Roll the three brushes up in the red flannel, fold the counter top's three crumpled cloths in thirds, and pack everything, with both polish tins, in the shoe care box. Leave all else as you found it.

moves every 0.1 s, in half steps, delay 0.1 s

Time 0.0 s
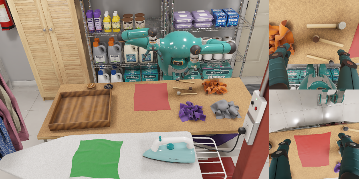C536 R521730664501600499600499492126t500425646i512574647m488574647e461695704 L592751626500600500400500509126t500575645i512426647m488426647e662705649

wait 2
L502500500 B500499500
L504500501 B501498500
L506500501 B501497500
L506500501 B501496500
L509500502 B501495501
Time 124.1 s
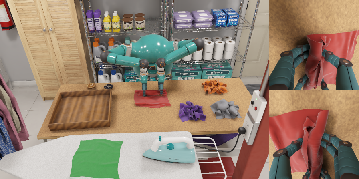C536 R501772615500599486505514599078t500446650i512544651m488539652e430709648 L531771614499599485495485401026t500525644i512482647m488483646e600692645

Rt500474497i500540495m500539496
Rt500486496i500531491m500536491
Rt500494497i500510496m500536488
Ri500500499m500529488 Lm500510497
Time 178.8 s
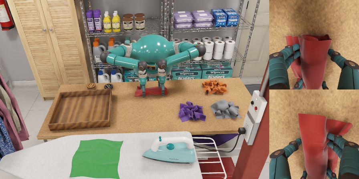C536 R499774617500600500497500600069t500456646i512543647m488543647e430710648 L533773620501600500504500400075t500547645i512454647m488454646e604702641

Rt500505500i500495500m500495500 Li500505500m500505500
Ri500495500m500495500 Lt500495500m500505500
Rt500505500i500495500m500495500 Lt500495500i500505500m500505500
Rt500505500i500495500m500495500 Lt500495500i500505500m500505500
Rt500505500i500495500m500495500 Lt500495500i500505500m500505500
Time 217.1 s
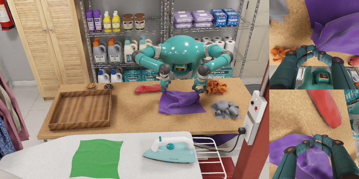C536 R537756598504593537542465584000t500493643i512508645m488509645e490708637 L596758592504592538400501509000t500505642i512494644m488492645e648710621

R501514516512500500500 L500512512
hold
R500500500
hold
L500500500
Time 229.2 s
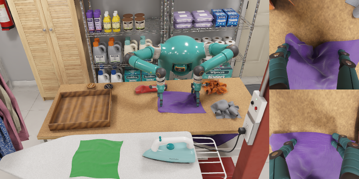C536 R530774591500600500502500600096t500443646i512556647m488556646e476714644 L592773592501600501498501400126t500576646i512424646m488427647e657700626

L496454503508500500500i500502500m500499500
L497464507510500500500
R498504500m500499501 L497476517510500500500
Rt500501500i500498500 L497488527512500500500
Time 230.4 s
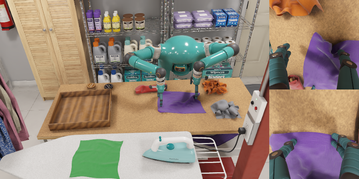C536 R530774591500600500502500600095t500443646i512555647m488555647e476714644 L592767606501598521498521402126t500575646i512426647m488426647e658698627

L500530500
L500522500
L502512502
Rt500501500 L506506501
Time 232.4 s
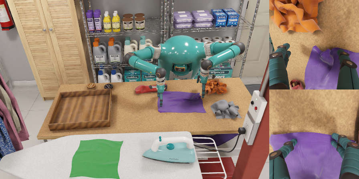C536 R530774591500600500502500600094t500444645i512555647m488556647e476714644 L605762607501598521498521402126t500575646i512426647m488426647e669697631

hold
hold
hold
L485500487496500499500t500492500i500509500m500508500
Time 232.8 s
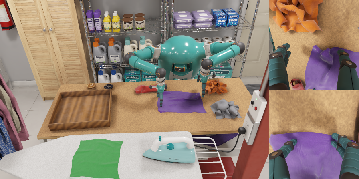C536 R530774591500600500502500600094t500444646i512555647m488555647e476714644 L605762607501598521498521402126t500575646i512426647m488426647e669697631

L470500474490500500500t500488500i500512500m500512500e468490492
Rt500499500 L463500471488500500500i500512500m500511500
L468500474488500500500t500491499i500511499m500511499
L475502479488500500500t500493500i500511500m500511500
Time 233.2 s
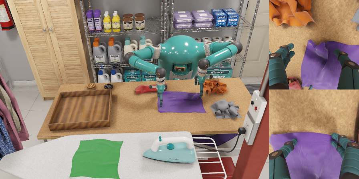C536 R530774591500600500502500600094t500444646i512555647m488555647e476714644 L598762601501599513498513401106t500563646i512440647m488439647e662695630

L478502482488500500500t500494500i500510500m500511500
Rt500498500 L481506488490500500500t500494500i500505500m500505500
L486512491492500500500t500493499i500504500m500504500
L489520494492500500500t500499500i500502500
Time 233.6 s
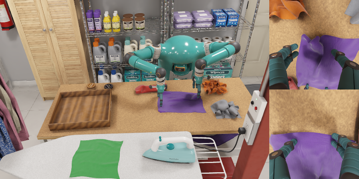C536 R530774591500600500502500600094t500444646i512555647m488555647e476714644 L594763598501600505498505400089t500555646i512449647m488448647e659695629

L491526494494500501500t500495501i500509500m500509500
L493528495494500501500t500498500i500501500m500501500
L495528497494500501500t500495500i500504500m500504500
Rt500498499 L496524501t500499499i500497500m500497500
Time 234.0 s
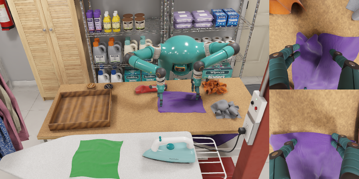C536 R530774591500600500502500600095t500444646i512555647m488555647e476714644 L592769597500600501498501400081t500551646i512453647m488453647e659697628

L498520500
L500518500
Rt500499500 L500518500
L500516500500500498500i500499500
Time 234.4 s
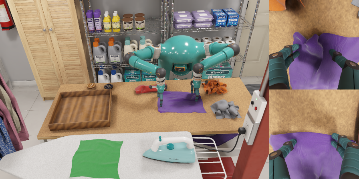C536 R530774591500600500502500600096t500442645i512555647m488555647e476714644 L592773597500600500498500400083t500551645i512451647m488451647e659698627

L500514500t500502500i500497500m500497500
L502510502
L503506504t500503500i500495500m500496500
Rt500500501 L503506505t500504500i500493500m500494500
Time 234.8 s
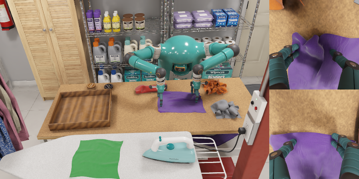C536 R530774591500600500502500600096t500442645i512555647m488555647e476714644 L592774597500600500498500400085t500553645i512451647m488450647e659699627

L506506507t500502500
Rt500501500 L506506507t500504500i500489500m500489500
L506506507t500501500i500492500m500492500
L504506507t500506500i500487499m500487499
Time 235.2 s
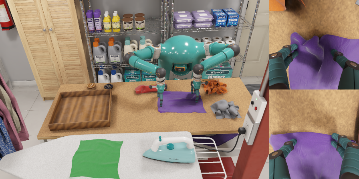C536 R530774591500600500502500600096t500443645i512555647m488556647e476714644 L593774598500600501498501400094t500556646i512445647m488445647e659699627

L504506509t500502500i500491499m500491499
L506506509t500506500i500487498m500487498
L506506507i500492499
L506504507t500508500i500497500m500487498
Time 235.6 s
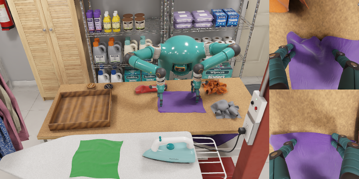C536 R530774591500600500502500600096t500443645i512555647m488556647e476714644 L593774600500600500498500400111t500562646i512432646m488435646e660699628

L506504507i500503501
L505504505500500500500t500509499i500501501m500491498
L505504505t500508499m500496500
L507504505t500509498i500496500m500501501
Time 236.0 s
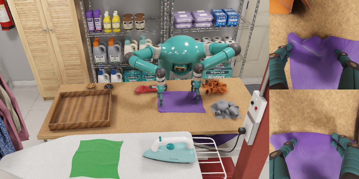C536 R530774591500600500502500600096t500443645i512555647m488556647e476714644 L594774601500600500498500400125t500571645i512434647m488425644e662698628

L505504505t500505499i500496500m500505502
Rt500501501 Lt500499501i500495500
L503500504t500496501
L502486502
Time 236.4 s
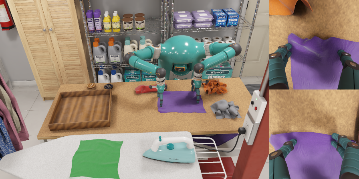C536 R530774591500600500502500600096t500443646i512555647m488556647e476714644 L595774602500600500498500400126t500573645i512430647m488429646e662698628

Rt500502500 L502468500i500498500m500502501
L502456500i500501500
L500458500e500480510
L500474500i500502500e500484508
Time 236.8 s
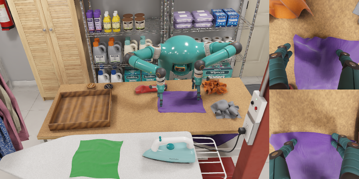C536 R530774591500600500502500600095t500444646i512555647m488556647e476714644 L595766602500600500498500400123t500570645i512430647m488430647e663695630

hold
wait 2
Rt500501500
R498502500 L500498498500502500500t500496500i500504500m500504500
R498486500 L502486491500508500500t500488500i500512500m500511500
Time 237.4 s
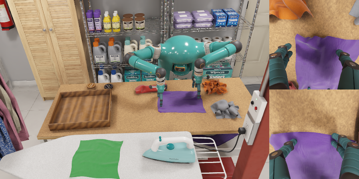C536 R530774591500600500502500600095t500444645i512555647m488556647e476714644 L595765602500600500498500400121t500570645i512431647m488431647e663694631

R498470500 L507474486500516500500t500488500m500511500
R500462500 L511472483500520500500t500491500i500511500m500511500
R502466500500502500500t500504500i500496500m500496500 L513476483500522500500t500494500i500511500m500511500
R504474499500514500500t500511500i500488500m500489500 L513482483500524500500t500495500i500511500m500511500
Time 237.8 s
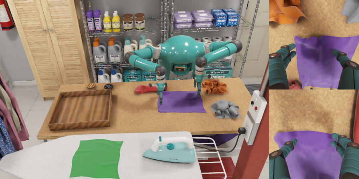C536 R529768591500600500502500600094t500444645i512555647m488555647e476711645 L597760599500600500486500401097t500558645i512443647m488443647e664693631

R504478501500526500500t500511500i500488500m500489500e508480500 L513486483500528500500t500495500i500511500m500511500
R507480503500532500500t500509500i500488500m500488500e506484501 L513490483500530500500t500494500i500511500m500511500
R509482504500534500500t500505500i500488500m500488500e504488501 L513490483500530500500t500492500i500512500m500511500
R511484506500534500500t500504500i500488500m500488500 L511490483500530500500t500491500i500512500m500512500
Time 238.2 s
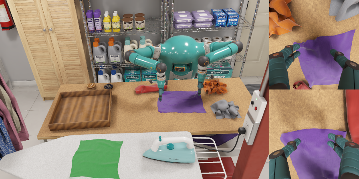C536 R531763592500600500525500597068t500456646i512541647m488541647e477708645 L600757595500600500462500407075t500550646i512458647m488458647e665695631

R513484505500532500500t500505500i500488500m500488500 L513490485500530500500t500491500i500512500m500512500
R516484507500532500500t500508500i500489500m500489500 L513492485500530500500t500491500i500512500m500512500
R518484508500534500500t500512500i500495500m500495500 L513492483500530500500t500492500i500505500m500505500
R521484512500534500500t500512500i500496500m500496500 L513492483500530500500t500488500i500505500m500505500
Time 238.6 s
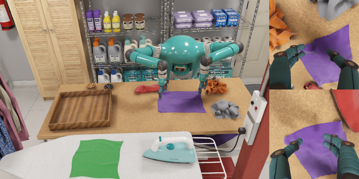C536 R534759593500600500548500587048t500464646i512529647m488529647e479706645 L603755591500600500442500418052t500540646i512471647m488470647e666696631

R523484512500532500500t500503499i500496499m500496499 L513492485500528500500t500488500
R525486513500532502500t500508498i500490498m500490498 L515492485500528500500t500498499i500504499m500504499
R528486515500532502500t500502500i500499500m500498500e516482497 L515492485500530500500t500492498i500509498m500510498
R530488516500532500500t500509498i500496499m500496499e512482500 L513494485500530500500t500498499i500502499m500502499
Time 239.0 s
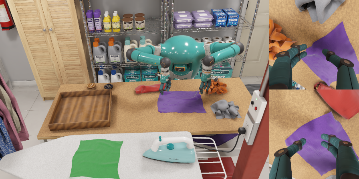C536 R539757596500600500566500575035t500471645i512523646m488523646e482703644 L606753588500600500428500431041t500532645i512474647m488473647e668697630

R532488516500534500500t500500501i500504501m500504501e514486497 L513494485500530498500t500490499i500505499m500505499
R534488517500534500500e517486494 L515494485500530498500t500499501i500496501m500496501
R537490519500532500500e519486494 L515496485500530500500
R539490520500532500500e519486494 L515494485500530500500
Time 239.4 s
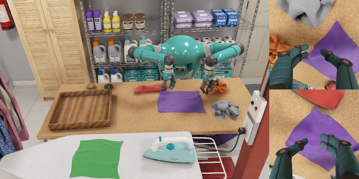C536 R546754600500600500583500556035t500473645i512525646m488525646e485700643 L609752585501600500414501450032t500525645i512477646m488477646e668698630

R539492520500534500500e521486494 L516496487500530500500
R541492522500534498500 L513496485500530500500
R544494524500532500500 L515498485500530500500
R546492523500532500500 L515498485500530500500
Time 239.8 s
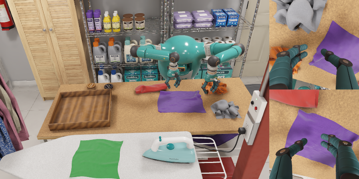C536 R556752605500600500595500531036t500473645i512526646m488526647e490697641 L612751581500600500404500473036t500527645i512474647m488474647e669700630

R548494525500534500500 L518498486500528500500
R550496526500534500500 L516498487500528500500
R553496528500532500500e536480495 L516498487500530500500e502500502
R555496527500532500500e538478496 L518500486500530500500e500498500
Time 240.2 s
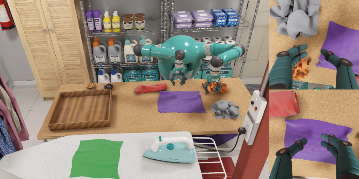C536 R566751610500600500600500509036t500473645i512526646m488526647e498693640 L615751578500600500400500493036t500527645i512474647m488474647e669701629

R551498528500532500500e540480496 L518498486500528500500
R532500518500520498500 L511500492500518500500
hold
hold
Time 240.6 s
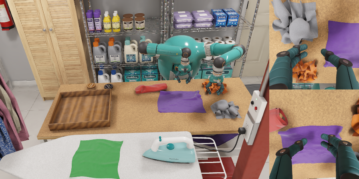C536 R574751615500600499600500491036t500473645i512526646m488526647e503691639 L618751576500600500400500509036t500527645i512474647m488474647e670701629

hold
hold
B500498500
B501493500
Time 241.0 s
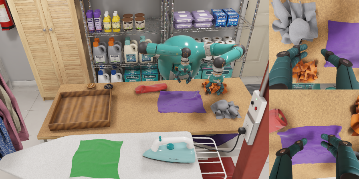C536 R574751615500600500600500491036t500473645i512526646m488526647e502691639 L618751576500600500400500509036t500527645i512474647m488474647e669701629

B501486500
B501481500
B502476500
B503472499
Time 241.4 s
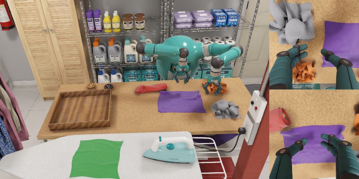C536 R566751615500600500600500491036t500473645i512526646m488526647e495691639 L610750576500600500400500509036t500527645i512474647m488474647e662701629

B503469499
L498500498 B502467500
B502465500
B503464499
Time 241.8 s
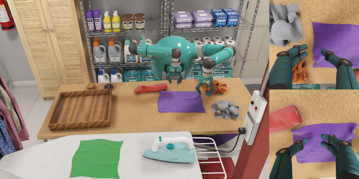C536 R552751614500600500600500491036t500473645i512526646m488526647e480691639 L596750575500600500400500509036t500527645i512474647m488474647e647701629

B503464499
B503465500
B503467500
B502470500
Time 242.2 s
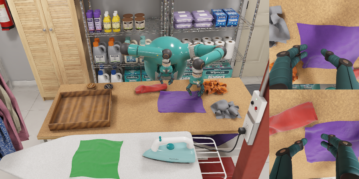C536 R538751614500600500600499491036t500473645i512526646m488526647e464691638 L581750575500600500400500509036t500527645i512474647m488474647e631701628

B502474499
B502478499
B501482500
B501487500
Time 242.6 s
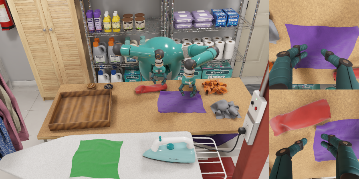C536 R526751614501600500600499491036t500473645i512526646m488526647e454691638 L570750574500600500400500510036t500527645i512474647m488474647e621701628

B501493500
hold
hold
hold
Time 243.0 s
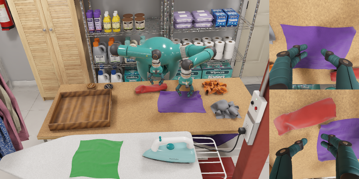C536 R524751613500600500600500491036t500473645i512526646m488526647e452691638 L568751574500600500400500510036t500527645i512474647m488474647e619701628

hold
hold
hold
hold
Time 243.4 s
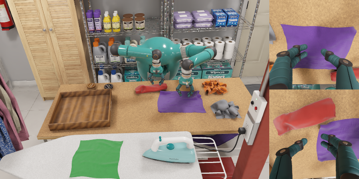C536 R524751614500600500600500491036t500473645i512526646m488526647e452691638 L568750574500600500400500510036t500527645i512474647m488474647e619701628

R538504498 L505506495
R574508495 L509512492
R588512492 L512516489
R584512493e581502485 L512516489
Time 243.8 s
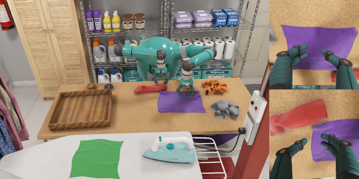C536 R537752613500600500600500491036t500473645i512526646m488526647e464692634 L569753573500600500400500510036t500527645i512474647m488474647e620702627

R579514496e578500492 L511516492
R574514495 L509516492
R570514494 L509518492
R566516494 L509518492
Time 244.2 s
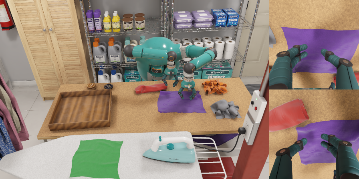C536 R553755611500600500600500491036t500473645i512526646m488526647e481694632 L571756571500600500400500510036t500527645i512474647m488474647e620704627

R560516496500500500500 L509518494
R556516496 L507518494
R553518497 L507518494
R548518496e551510508 L507518494
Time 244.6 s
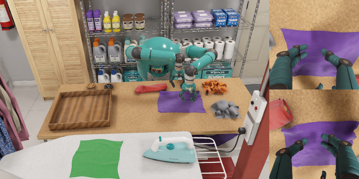C536 R566759611500600500600500491036t500473645i512526646m488526647e494698632 L573760570500600500400500510036t500527645i512474647m488474647e621706626

R542518495 L505518495
R538518498 L505518495
R532520497 L503520495
R528520496 L504520497
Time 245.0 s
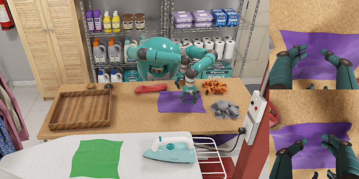C536 R575763610500600500600500491036t500473645i512526646m488526647e503701634 L574765568500600500400500510036t500527645i512474647m488474647e622708626

R524522497 L504520497
R520526498500500500500 L504522497
R518528498 L502524498
R516528499 L502522500
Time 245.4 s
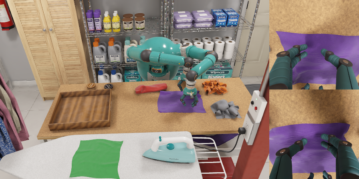C536 R579768609500600500600500491036t500473645i512526646m488526647e508706634 L575769568500600500400500509036t500527645i512474647m488474647e622710625

R512524500 L502520500
R508522500 L502518500
R504518499 L500516500
R502514500 L500514500
